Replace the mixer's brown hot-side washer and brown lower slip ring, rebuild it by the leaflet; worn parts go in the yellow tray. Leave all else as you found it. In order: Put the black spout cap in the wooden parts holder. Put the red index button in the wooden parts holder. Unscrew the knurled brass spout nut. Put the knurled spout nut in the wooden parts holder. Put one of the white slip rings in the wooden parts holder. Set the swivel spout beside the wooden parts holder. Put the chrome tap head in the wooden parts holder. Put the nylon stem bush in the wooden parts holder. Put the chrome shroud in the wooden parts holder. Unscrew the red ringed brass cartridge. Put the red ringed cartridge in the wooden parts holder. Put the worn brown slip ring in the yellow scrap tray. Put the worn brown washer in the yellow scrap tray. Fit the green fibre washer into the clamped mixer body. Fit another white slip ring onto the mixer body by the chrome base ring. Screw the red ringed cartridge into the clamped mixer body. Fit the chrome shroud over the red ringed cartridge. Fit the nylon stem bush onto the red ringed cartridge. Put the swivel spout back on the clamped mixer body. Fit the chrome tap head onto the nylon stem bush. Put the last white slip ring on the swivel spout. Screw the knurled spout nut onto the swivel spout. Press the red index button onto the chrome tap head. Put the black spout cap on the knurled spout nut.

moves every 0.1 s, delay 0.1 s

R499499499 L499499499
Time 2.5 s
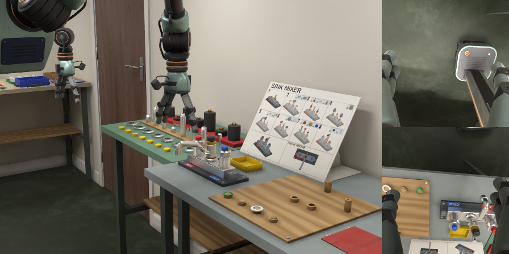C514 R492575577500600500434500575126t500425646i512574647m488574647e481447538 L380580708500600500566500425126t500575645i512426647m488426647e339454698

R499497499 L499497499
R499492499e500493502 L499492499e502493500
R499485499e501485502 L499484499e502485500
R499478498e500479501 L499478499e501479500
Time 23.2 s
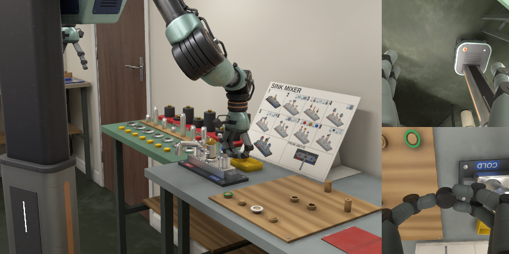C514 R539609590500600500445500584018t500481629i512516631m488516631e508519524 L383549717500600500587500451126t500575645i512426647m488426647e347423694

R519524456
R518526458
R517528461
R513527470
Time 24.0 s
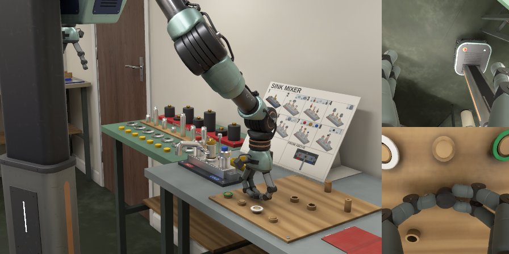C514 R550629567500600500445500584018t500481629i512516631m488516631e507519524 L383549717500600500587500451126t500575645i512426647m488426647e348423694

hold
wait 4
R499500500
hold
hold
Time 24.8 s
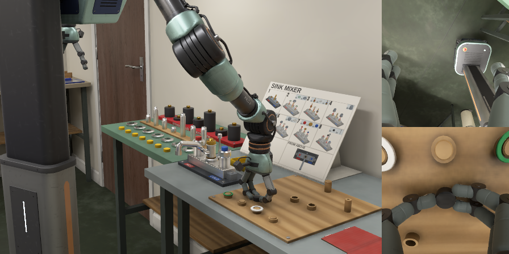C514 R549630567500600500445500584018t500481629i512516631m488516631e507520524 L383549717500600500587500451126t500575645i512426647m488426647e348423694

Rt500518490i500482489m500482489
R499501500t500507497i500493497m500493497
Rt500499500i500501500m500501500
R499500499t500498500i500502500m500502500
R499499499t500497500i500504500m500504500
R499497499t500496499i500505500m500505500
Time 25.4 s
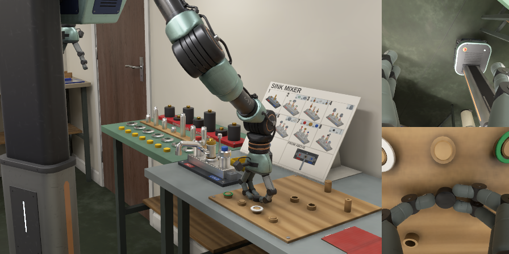C514 R549630567500600500445500584023t500478629i512518631m488518631e507520524 L383549717500600500587500451126t500575645i512426647m488426647e348423694

R500490500t500495500i500508500m500508500
R499481501501501500500t500497501i500505500m500505500
R494472510501503500500t500499501
R488467521500506500500
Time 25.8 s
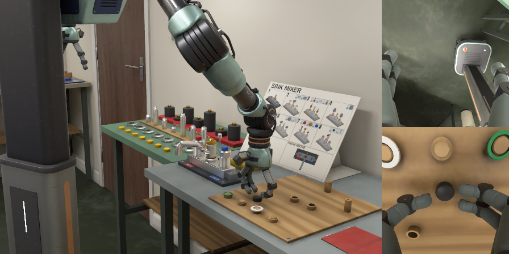C514 R548623569500600501447500585033t500474630i512524631m488524631e510514520 L383549717500600500587500451126t500575645i512426647m488426647e348423694

R483467532500509500500t500501500i500500499m500500499
R479469539500510500500
R477472544500510500500
R477475546500510500500
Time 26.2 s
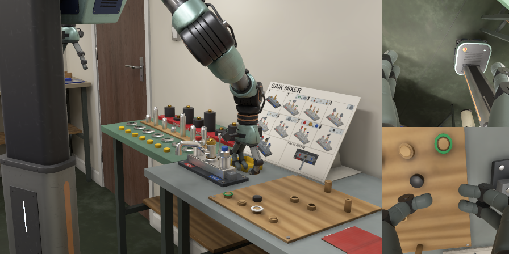C514 R540610585500600500459500591032t500475630i512524630m488524630e510514520 L383549717500600500587500451126t500575645i512426647m488426647e348423694

R476477546500510500500
R475479546500510500500
R475482547500509500500
R475485548500509501500
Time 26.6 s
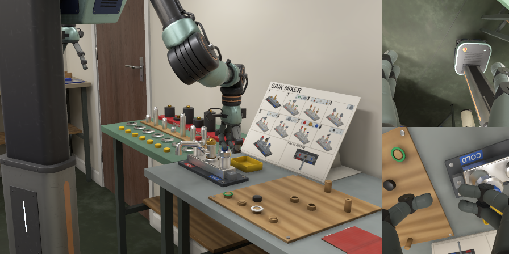C514 R530601605501600500473500596032t500475630i512524630m488524630e500529532 L383549717500600500587500451126t500575645i512426647m488426647e348423694

R474488550500510501500
R474492549500510500500
R474495549500510500500
R474497550501510500500
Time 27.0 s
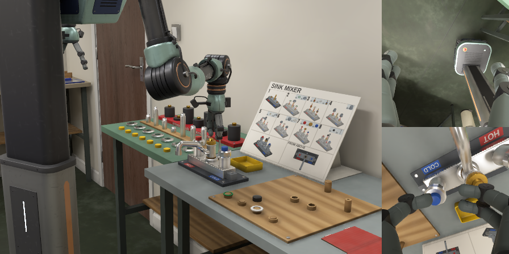C514 R519597626500600500487500599032t500475630i512524630m488524630e483542555 L383549717500600500587500451126t500575645i512426647m488426647e348423694

R475501548501509500500
R476506545500509500500
R482512534500507500500
R489517522500506499500
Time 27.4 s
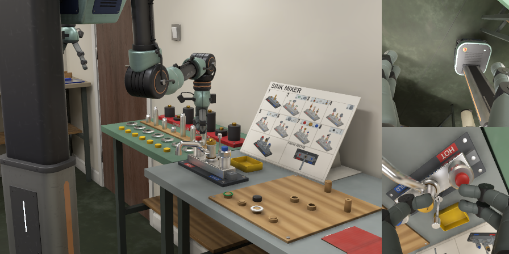C514 R509600645499600500500500600032t500475630i512524630m488524630e470544576 L383549717500600500587500451126t500575645i512426647m488426647e347423694

R495518509
R499517502501501500500
R501510498
hold
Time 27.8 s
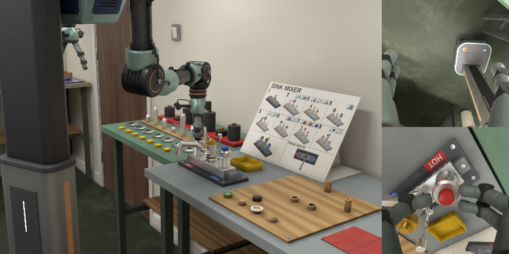C514 R508607648500600500503500600032t500475630i512524630m488524630e469543578 L383549717500600500587500451126t500575645i512426647m488426647e347423694

hold
hold
hold
hold
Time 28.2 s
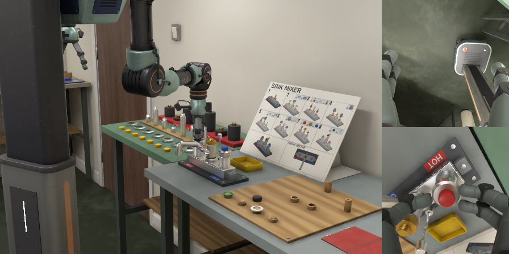C514 R508607648500600500503500600032t500475630i512524630m488524630e469543578 L383549717500600500587500451126t500575645i512426647m488426647e347423694

hold
R501499498
hold
hold
hold
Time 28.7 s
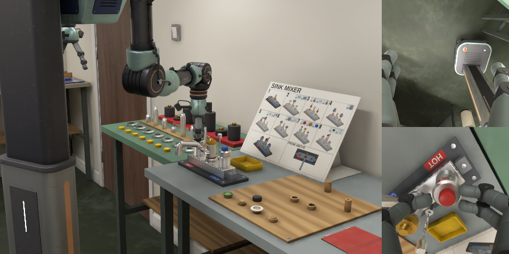C514 R508607648500600500503500600032t500475630i512524630m488524630e469543578 L383549717500600500587500451126t500575645i512426647m488426647e347423694

R500500499t500505500i500495500m500495500
hold
R501500499
Rt500503500i500495500m500495500
Ri500495500m500495500
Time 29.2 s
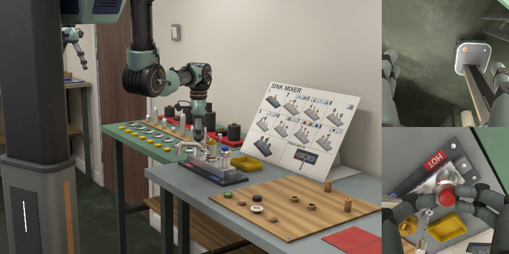C514 R508607648500600500503500600022t500480630i512519630m488519630e470543578 L383549717500600500587500451126t500575645i512426647m488426647e347423694

Rt500502500i500495500m500495500
Rt500503500i500495500m500495500
Rt500504500i500501500m500495500
Rt500504500m500495500
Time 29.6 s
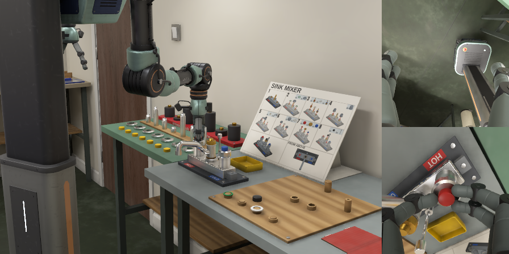C514 R508607648500600500503500600015t500483630i512516631m488514631e470543578 L383549717500600500587500451126t500575645i512426647m488426647e347423694

Rt500507495i500493496m500494496
Rt500513490i500486493m500488492
Rt500516488i500484492m500485490
R499497498t500517488i500483491m500483489
R499494498t500515490i500485493m500485491
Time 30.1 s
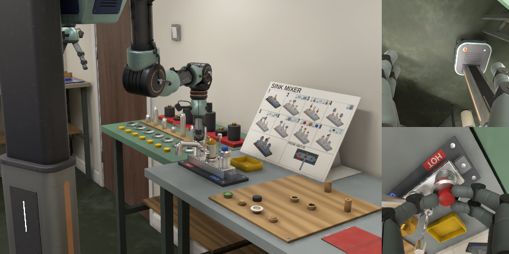C514 R508607648500600500503500600013t500484629i512516630m488514631e469543578 L383549717500600500587500451126t500575645i512426647m488426647e347423694

R499491498t500516489i500484492m500484490
R499488498t500518487i500482490m500482488
R499489498i500481489
R500491499t500514490i500484491m500485490
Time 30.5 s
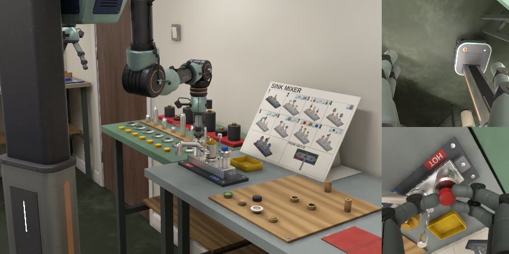C514 R508603647500600500503500600013t500485629i512516631m488514631e469543578 L383549717500600500587500451126t500575645i512426647m488426647e347423694

R502489499
R504486497
R512485487
R521485475
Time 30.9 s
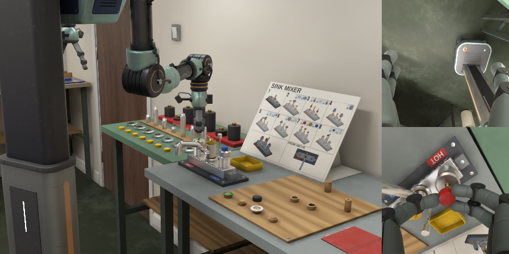C514 R510598646500600500503500600013t500485629i512516631m488514631e471544576 L383549717500600500587500451126t500575645i512426647m488426647e347423694

R530489465
R536495459
R538502458
R538508459
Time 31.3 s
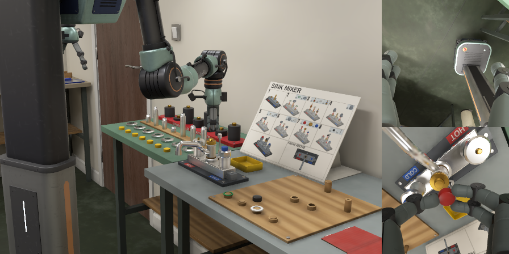C514 R524596630500600500503500600013t500485629i512516631m488514631e488542560 L383549717500600500587500451126t500575645i512426647m488426647e347423694

R537513460
R535516461
R535518461
R533518462
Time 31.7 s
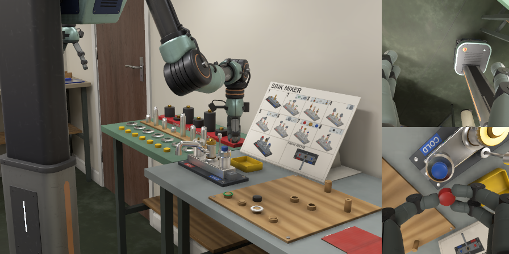C514 R540603614500600500503500600013t500485629i512516631m488514631e503533544 L383549717500600500587500451126t500575645i512426647m488426647e347423694

R533520462
R534521462
R533522463
R533523463
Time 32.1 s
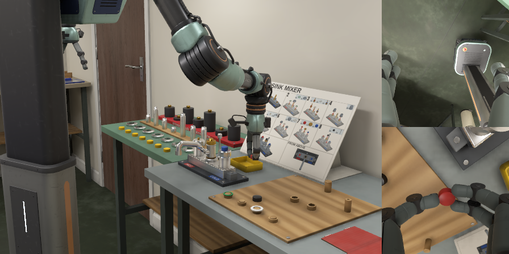C514 R555612598500600500503500600013t500485629i512516631m488514631e512525537 L383549717500600500587500451126t500575645i512426647m488426647e347423694

R532524464t500515490i500483489m500484488
R531525465t500517489i500481488m500482487
R525525471t500515490i500483489m500484488
R518524478t500517489i500481488m500482487
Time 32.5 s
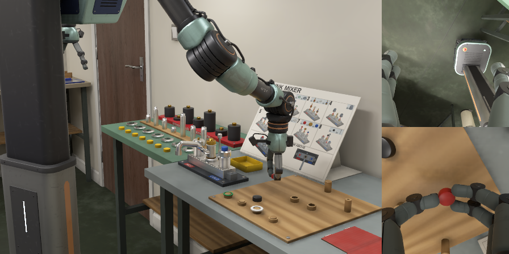C514 R568623584500600500503500600013t500484629i512515631m488514631e515524540 L383549717500600500587500451126t500575645i512426647m488426647e347423694

R510519488t500520486i500480486m500480485
R504513495i500479486
R500507498t500519487i500480487
R499502499t500516490i500482489m500483488
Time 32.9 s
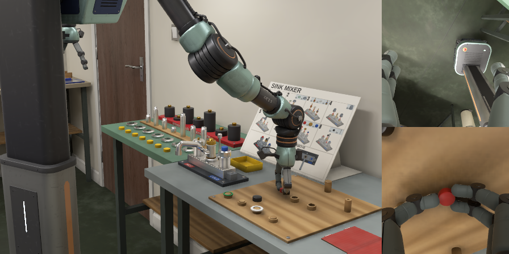C514 R571630581500600500503500600013t500484629i512515631m488514631e515526545 L383549717500600500587500451126t500575645i512426647m488426647e347423694

Rt500514492i500484490m500484489
hold
hold
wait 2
R498499500
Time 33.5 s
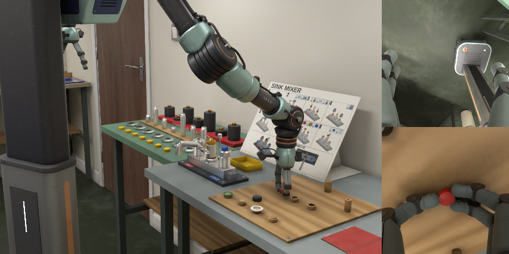C514 R571630581500600500503500600013t500484629i512515631m488514631e515526545 L383549717500600500587500451126t500575645i512426647m488426647e347423694

hold
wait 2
R500500499t500507497i500491496m500492495
Rt500500499i500499500m500499500
Rt500498500i500501500m500502500
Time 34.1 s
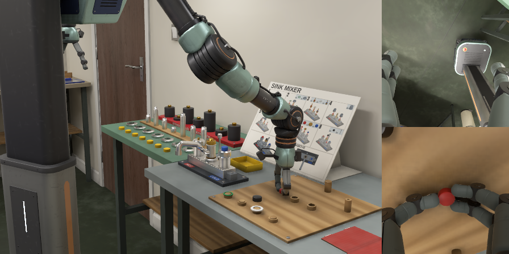C514 R571630581500600500503500600013t500484629i512515631m488513631e515526545 L383549717500600500587500451126t500575645i512426647m488426647e347423694

Rt500497500i500503500m500503500
R499499500t500497500i500504500m500504500
R499497500i500504500
R499489499
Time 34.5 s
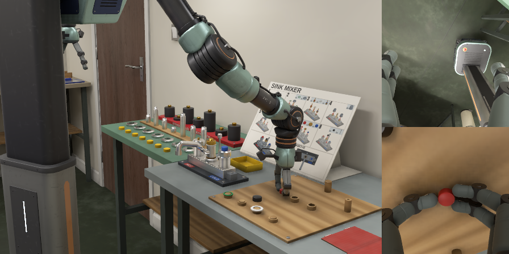C514 R570630581500600500503500600020t500481629i512518631m488517631e515526545 L383549717500600500587500451126t500575645i512426647m488426647e347423694

R500482499i500501500m500502500
R499480499
R499483499i500499500
R499490500
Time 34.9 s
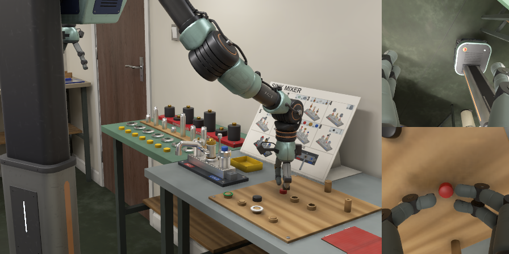C514 R570623581500600500503500600022t500480629i512520631m488519631e516523539 L383549717500600500587500451126t500575645i512426647m488426647e347423694

hold
hold
hold
Rt500498503i500502502m500502502
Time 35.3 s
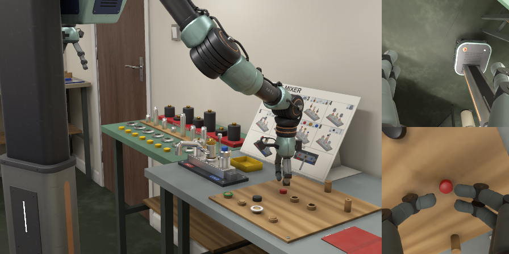C514 R571622581500600500503500600022t500480629i512519631m488519631e517522539 L383549717500600500587500451126t500575645i512426647m488426647e347423694

Rt500487512i500514511m500514511
Rt500467518i500533517m500533517
Rt500457513i500542513m500542513
Rt500464505i500536505m500536505
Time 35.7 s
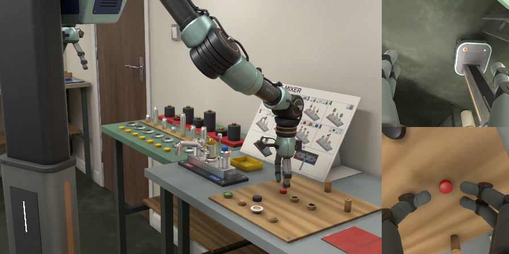C514 R570622581500600500503500600066t500458645i512541646m488541646e517522539 L383549717500600500587500451126t500575645i512426647m488426647e347423694

Rt500475498i500522499m500522499
Ri500513498m500513498
R499499499
hold
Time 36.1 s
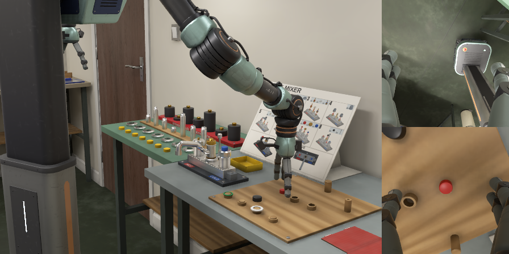C514 R570622581500600500503500600126t500426646i512572647m488572647e517522539 L383549717500600500587500451126t500575645i512426647m488426647e347423694

hold
R498492501t500511500i500491500m500491500
R495483504t500513500i500488500m500488500
R489474510500499500500t500512500i500488500m500489500
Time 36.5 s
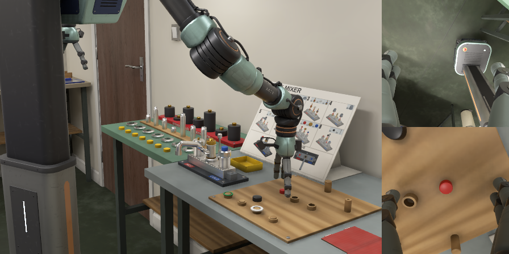C514 R570620582500600500503500600120t500431646i512568647m488568647e517521536 L383549717500600500587500451126t500575645i512426647m488426647e347423694

R481469517t500508500i500489500m500489500
R474466524500498500500t500506500i500489500m500489500
R471467527t500505500i500489500m500489500
R469471529500499500500t500505500i500489500m500489500
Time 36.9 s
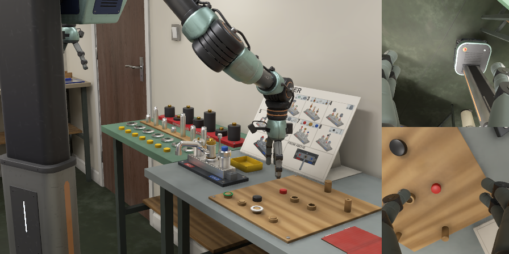C514 R562607590501600500501500600094t500442646i512554647m488554647e518516531 L383549717500600500587500451126t500575645i512426647m488426647e347423694

R466474532500498501500t500507500i500489500m500489500
R465479533t500508500i500488500m500489500
R465481535500498500500t500509500i500488500m500489500
R463484536t500509500i500488500m500488500
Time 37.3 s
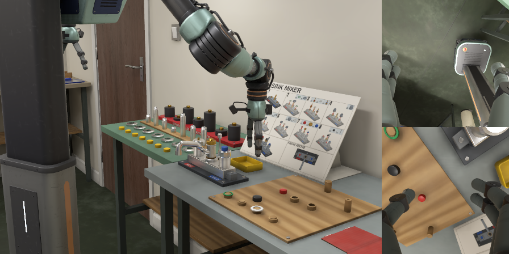C514 R548597603500600500499500600073t500450646i512540647m488541647e513523534 L383549717500600500587500451126t500575645i512426647m488426647e348423694

R463486536500499500500t500509500i500488500m500488500
R462488536501498500500t500508500i500495500m500494500
R463489535t500511500i500495500m500494500
R465493534500499500500t500512500i500497500
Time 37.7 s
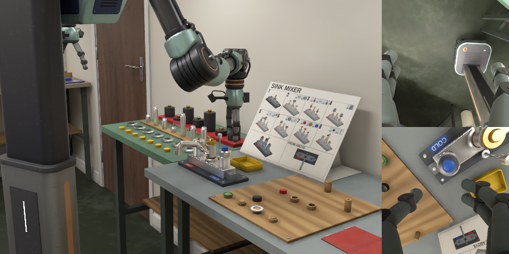C514 R532592619501600500496500600052t500461646i512529647m488530647e498536547 L383549717500600500587500451126t500575645i512426647m488426647e348423694

R468498531499499501500t500501499i500498499m500498499
R474504524500498501500t500510497i500490497m500490497
R483510516t500504500i500499500m500499500
R492514507t500509498i500495499m500494499
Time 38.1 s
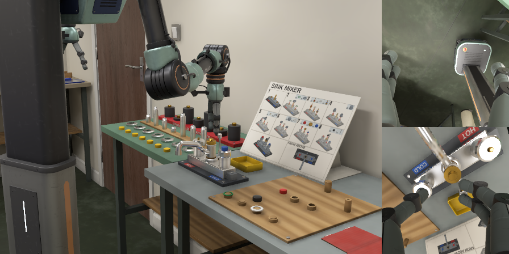C514 R519592631500600500494500600035t500471644i512523645m488523645e483543561 L383549717500600500587500451126t500575645i512426647m488426647e347423694

R498514501t500519495i500488497m500488497
R501509498t500499501i500503501m500503501
hold
Rt500490503m500509502
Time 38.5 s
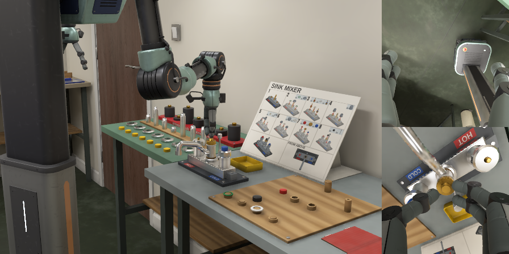C514 R518597632500600500494500600023t500480644i512520645m488520645e481543562 L383549717500600500587500451126t500575645i512426647m488426647e347423694

hold
R499500499
R499506499
R500512499
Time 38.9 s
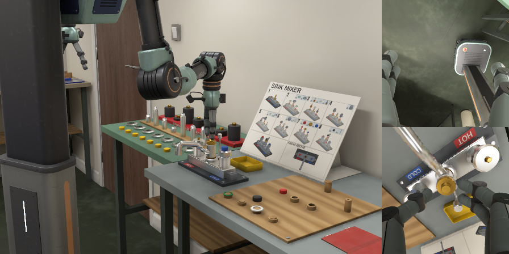C514 R518597632500600500494500600036t500473645i512526647m488526647e481543562 L383549717500600500587500451126t500575645i512426647m488426647e347423694

R500513498
R500511499
R500506499
hold
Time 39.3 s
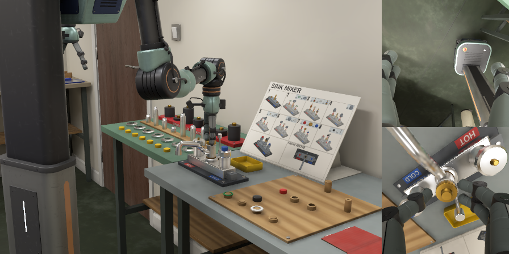C514 R518602632500600500494500600036t500473645i512526647m488526647e480543562 L383549717500600500587500451126t500575645i512426647m488426647e347423694

hold
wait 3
R501499498
hold
hold
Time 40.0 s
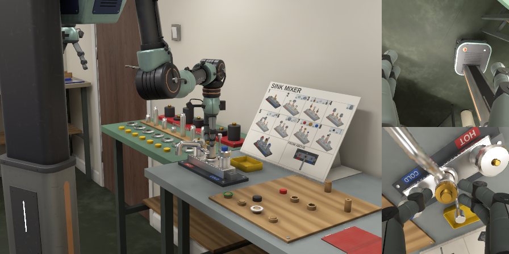C514 R519602632500600500494500600036t500473645i512526647m488526647e481543562 L383549717500600500587500451126t500575645i512426647m488426647e347423694

hold
R499500499t500505500i500495500m500495500
R499501500
Rt500505500i500495500m500495500
Rt500505500i500495500m500495500
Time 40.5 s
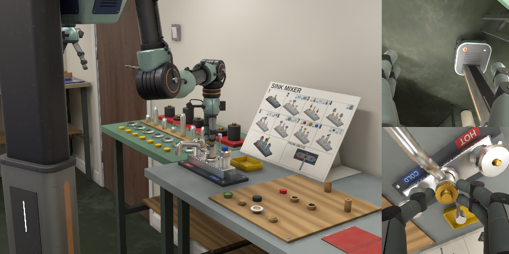C514 R518603632500600500494500600026t500478646i512521647m488521647e480543562 L383549717500600500587500451126t500575645i512426647m488426647e347423694

Rt500499500i500495500m500495500
Rt500507497i500494498m500494498
Rt500524489i500482493m500482493
Rt500538479i500472487m500472487
R500499498500499499500t500540475i500469484m500469484
R500498499500495499500m500468484
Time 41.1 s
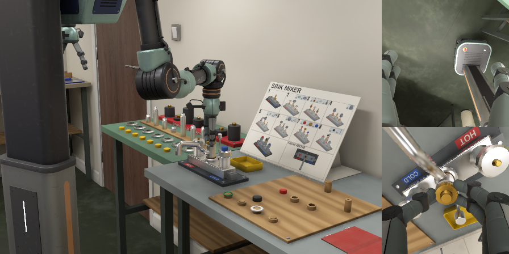C514 R518603632500600500494500600021t500480644i512518646m488519646e480543562 L383549717500600500587500451126t500575645i512426647m488426647e347423694

R501498499500478500500i500469484
R501498500500460500500t500538476
R500498500500451500500
R499498500500450500500
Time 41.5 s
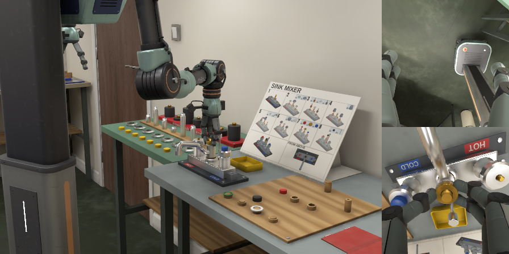C514 R519603632500600500448500585020t500481644i512519646m488519646e480543562 L383549717500600500587500451126t500575645i512426647m488426647e347423694

R499498500500449500500
R499498499500449500500
R499498499499450500500
R499498499499452499500
